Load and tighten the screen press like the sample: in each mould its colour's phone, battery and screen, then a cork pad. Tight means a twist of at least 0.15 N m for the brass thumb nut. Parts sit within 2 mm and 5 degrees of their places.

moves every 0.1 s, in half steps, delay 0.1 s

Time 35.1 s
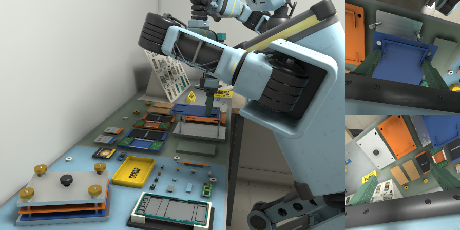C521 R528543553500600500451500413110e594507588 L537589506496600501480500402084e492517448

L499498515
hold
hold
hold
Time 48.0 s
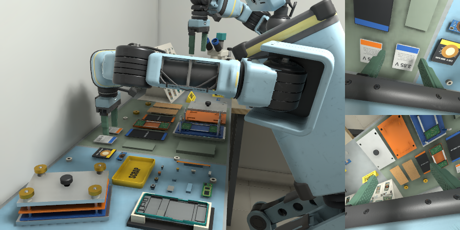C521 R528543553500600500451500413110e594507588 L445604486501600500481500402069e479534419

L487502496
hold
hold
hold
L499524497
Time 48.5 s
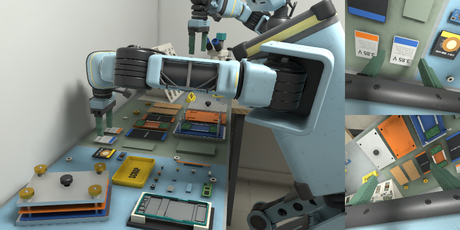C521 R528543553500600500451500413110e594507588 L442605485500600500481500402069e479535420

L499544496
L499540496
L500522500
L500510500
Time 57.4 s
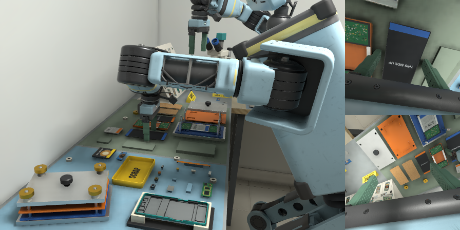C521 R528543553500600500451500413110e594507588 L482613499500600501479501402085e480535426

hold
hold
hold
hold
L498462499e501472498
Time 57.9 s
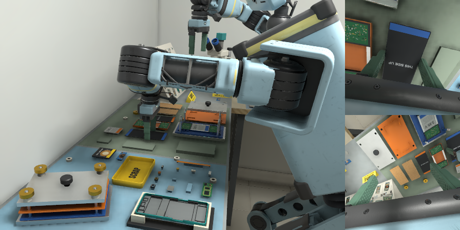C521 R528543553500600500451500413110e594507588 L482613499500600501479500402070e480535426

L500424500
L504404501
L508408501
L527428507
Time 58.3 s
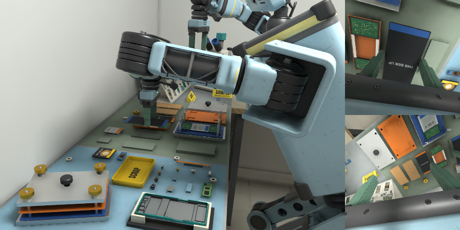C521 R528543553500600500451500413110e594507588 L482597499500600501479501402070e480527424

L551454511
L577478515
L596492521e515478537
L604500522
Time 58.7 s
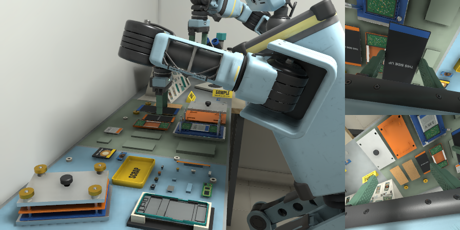C521 R528543553500600500451500413110e594507588 L495589502500600501479501402070e482521426

L604500522
L604500522
L604500522
L601504520
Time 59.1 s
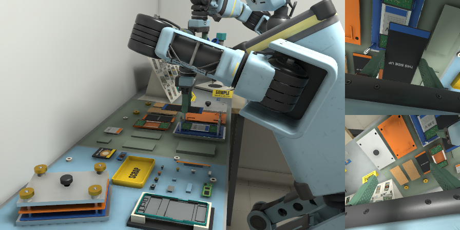C521 R528543553500600500451500413110e594507588 L518589507500600501479501402070e486517437

L591510517
L565532513e525508546
L539554509
L518560504
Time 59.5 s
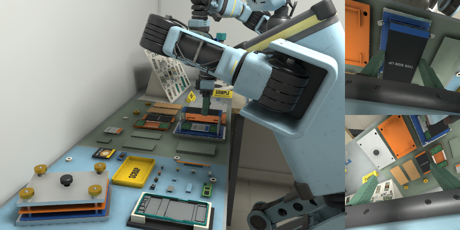C521 R528543553500600500451500413110e594507588 L536594510499600501479500402070e493517449

L504554499
L500534500
L500516500
L500506500
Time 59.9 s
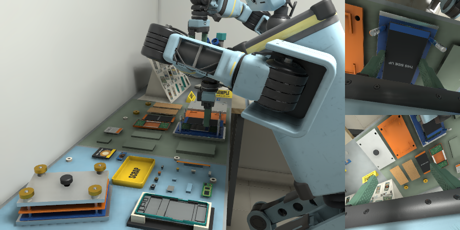C521 R528543553500600500451500413110e594507588 L537603511500600501479501402070e493524452

hold
hold
L487506502
L478514503
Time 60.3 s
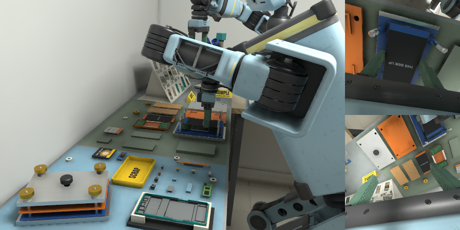C521 R528543553500600500451500413110e594507588 L537604511500600501479501402070e493524452

L482516503
L493516502
L499514502
L500510500
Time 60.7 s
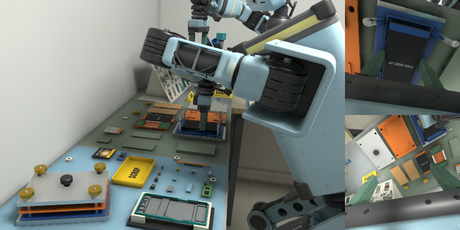C521 R528543553500600500451500413110e594507588 L534608511500600501479501402070e492526452

hold
L500502500
hold
L500500500
L500500500500500500510
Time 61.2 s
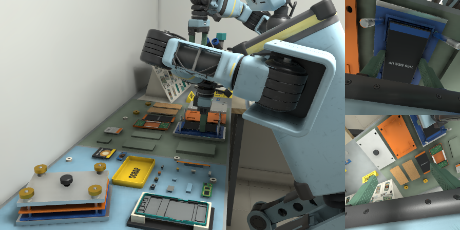C521 R528543553500600500451500413110e594507588 L534609511500600501479501402070e492527452

L500500500500500500509
hold
hold
L500498500
L503492499
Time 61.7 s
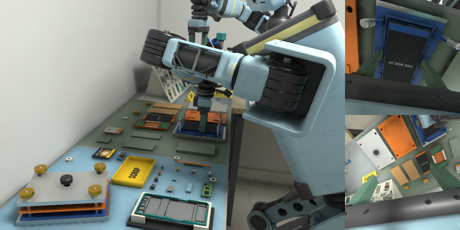C521 R528543553500600500451500413110e594507588 L534609511500600501479501402079e492527452

L505486497
L511490497
L518496497500500500460
L519500500500500500460
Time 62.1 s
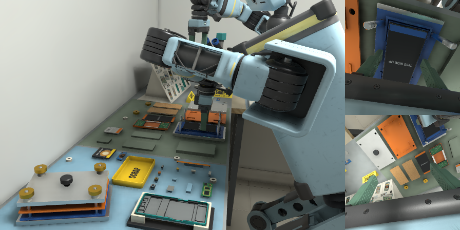C521 R528543553500600500451500413110e594507588 L535607511500600501479501402079e493526452

L515500505500500500460
L516500508500500500460
L516502508500500500468e510494514
L513504504
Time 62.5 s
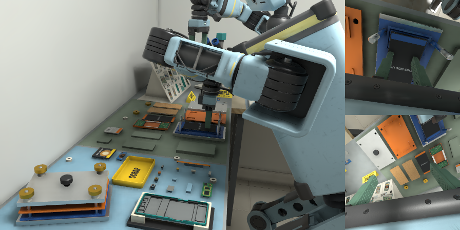C521 R528543553500600500451500413110e594507588 L539607512500600501479501402031e494526454

L511506504
L508508502
L502510501
L499508502
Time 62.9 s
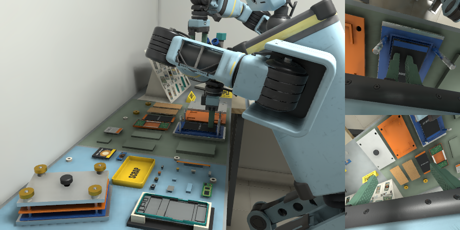C521 R528543553500600500451500413110e594507588 L541608513500600501479501402014e496526457

hold
L501504503
hold
L504502501
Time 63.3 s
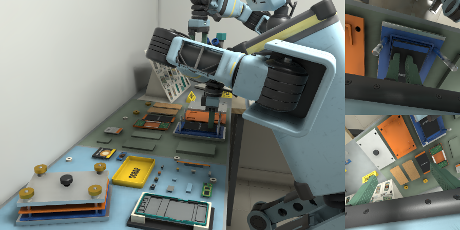C521 R528543553500600500451500413110e594507588 L541609513500600501479501402014e496527457

hold
L502504501500500500500
L498502499
hold
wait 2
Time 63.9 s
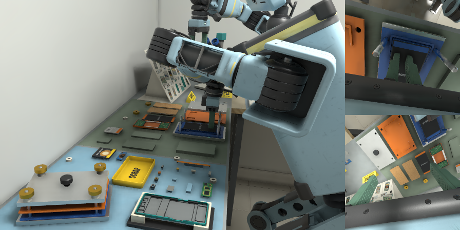C521 R528543553500600500451500413110e594507588 L542609513499600501479501402014e496527457

R483530507500496500464 L494468498
R467562512500492500500 L487436496
R457580515500490500500 L463430490
R452584518500490500500 L439442482
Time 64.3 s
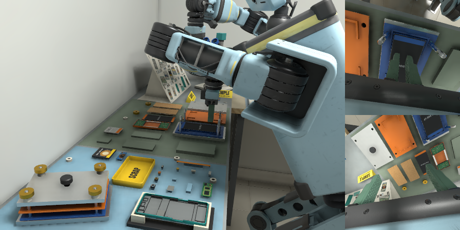C521 R524552555500600500455500411086e592510588 L539600512499600501479501402014e495523455

R450588517500488500500e471538499 L419454478
R450588517500488500500e468532494 L406464473
R452588518500488500500 L400474471
R452586518499488502500 L398482471
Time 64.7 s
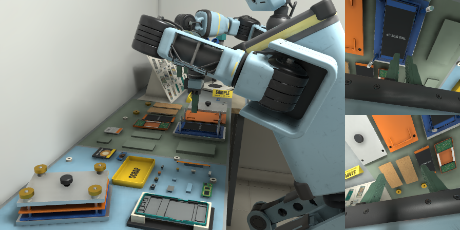C521 R513571559501600500463500407074e585518588 L521590507500600501479501402014e488518441

R452586518501490503500 L398494471e476500437
R452588518502490501500 L398504471e480506445
R453588516500488500500 L398510471e483512450
R455584517500488500500 L398516471
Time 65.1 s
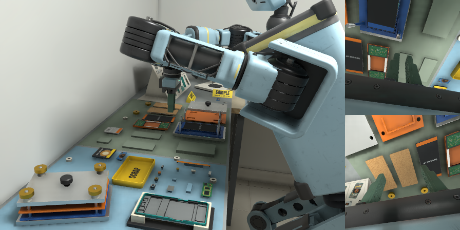C521 R502591563500600500471500404074e577528585 L498589500500600501479501402014e483519428

R464568513499492502500 L398516471
R473546510501494503500 L398516471
R485526506 L398516471
R493512502500498500500 L400516471
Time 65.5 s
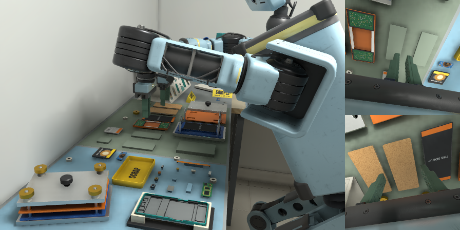C521 R495604565500600500477500403074e569537580 L473593492500600500479500402014e479524417

R497504501 L411514475500500500500
L431510479
L461506489
L489502496
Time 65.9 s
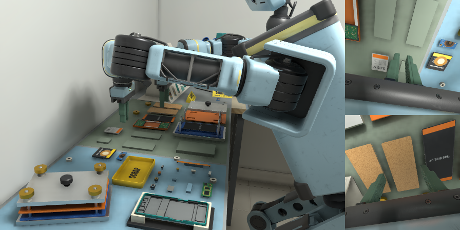C521 R495605566500600500478500402074e569537580 L458595488500600500480500402014e479528415

hold
hold
R504518499
R509536497
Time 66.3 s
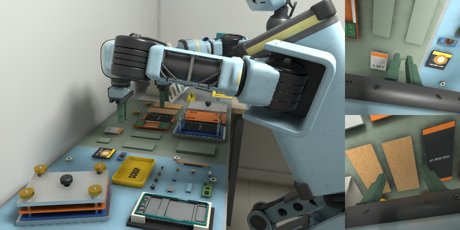C521 R495605566500600500478500402074e569537580 L458596488500600500479500402014e479528415

R507540498
R503534499
R500524500
R500514500
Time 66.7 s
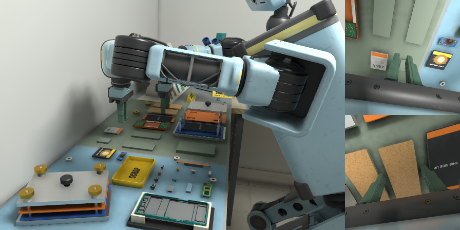C521 R496613565500600500478500402074e570541580 L458595488500600500479500402014e479528415

R500506500
hold
hold
R500500500500500500483
hold
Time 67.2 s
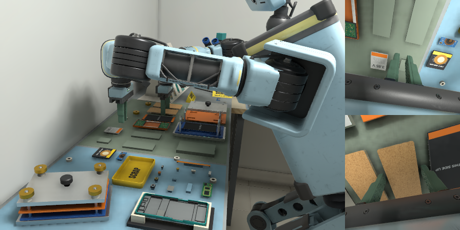C521 R496614565500600500478500402074e569542580 L458595488500600500479500402014e479528415

hold
hold
hold
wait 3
R504466495e499500502 L500484500e503486503
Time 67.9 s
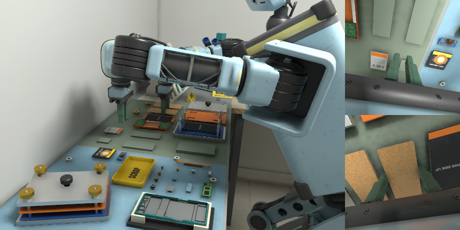C521 R496614565500600500478500402063e569542580 L458595488500600500479500402014e479528415

R511432487e511460510 L500474500
R526424466e517440514 L500492500
R544434443 L501522498
R550440430 L497518501
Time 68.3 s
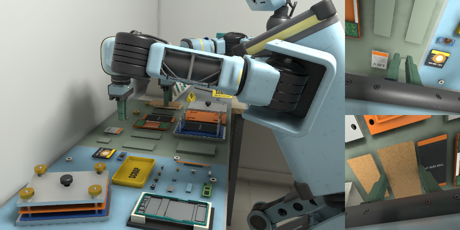C521 R500602560500600500478500402063e572536582 L458594488500600500479500402014e479526415

R555448428
R553452429
R550460430500498500500
R553476427
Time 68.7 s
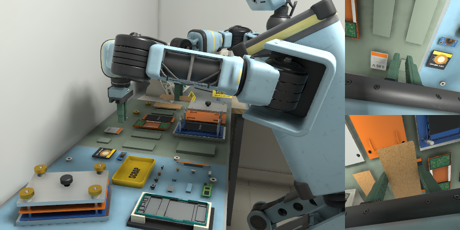C521 R512591544500600500478500402063e576529585 L458595488500600500479500402014e479527415

R559492423e497486497
R561498417e492486491
R562500413e483488486
R564504416e477496482
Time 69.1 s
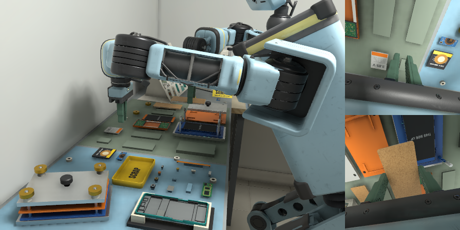C521 R525589527500600500479500402063e576525584 L458596488500600500479500402014e479527415

R557506422e473494479
R543528440
R527548463
R512556483
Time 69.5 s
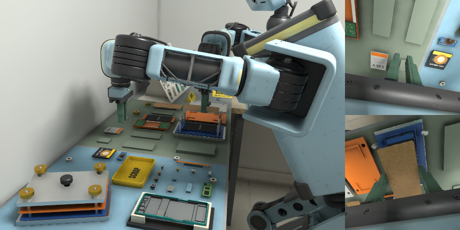C521 R536595511500600500479500402063e570527579 L458595488500600500479500402014e479528415

R504554495
R500536500
R499516502
hold
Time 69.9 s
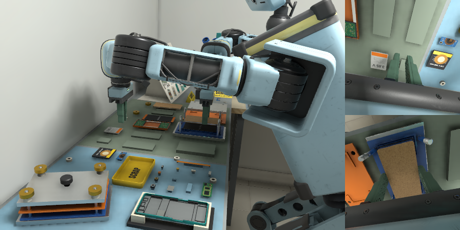C521 R537603510500600500479500402063e568532579 L458595488500600500479500402014e479528415

R500500500
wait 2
R493510502501498498500
R489522503
R491524501
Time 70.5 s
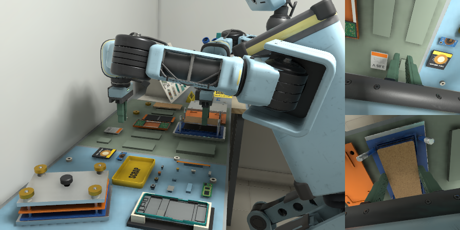C521 R536604511501600500479500402063e568533579 L458595488500600500479500402014e479527415

R496518501
R498514499
R500510500
R500504500
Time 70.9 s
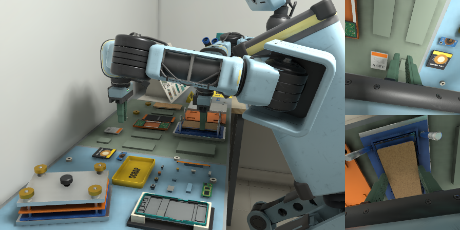C521 R535609511501600500480500402063e567536578 L458595488500600500479500402014e479528415

R500502500
hold
hold
R500498500500500500500
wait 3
R500500500500500500510
R500500500500500500508
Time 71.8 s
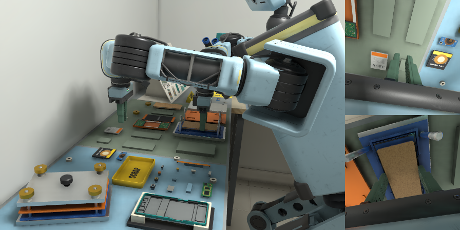C521 R535609511501600499480500402063e567536578 L458595488500600500479500402014e479528415

hold
hold
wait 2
R504476506 L500484500
R508454515500500500519 L500474500
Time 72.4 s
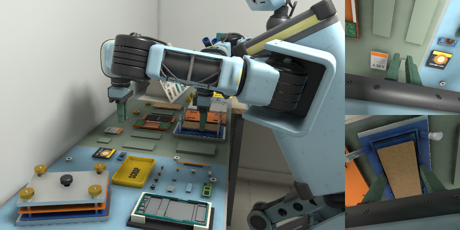C521 R535609511501600499480500402071e567536578 L458595488500600500479500402014e479528415

R520454536 L502494501
R532464557501502503500 L502520501
R537468573 L500522500
R541470579501500504500e593478550
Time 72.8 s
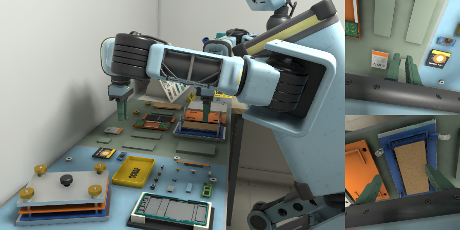C521 R540599520499600500479500402090e581530588 L458595488500600500479500402014e479528415

R545470582
R543472580501500503500
R539482574503500503500
R532496563503500503500
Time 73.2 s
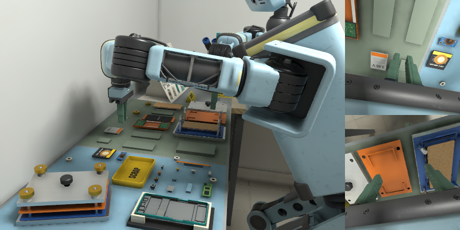C521 R548594536497600500479500402090e598528595 L458595488500600500479500402014e478528415

R522522543
R513544523e527518507
R505550510e504518501
R499544502e494516500
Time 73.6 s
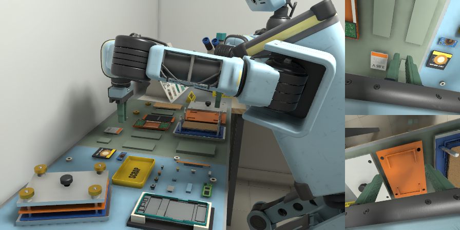C521 R554598546495600501479500402090e611531598 L458595488500600500479500402014e479528415

R500530500
R500514500
hold
hold
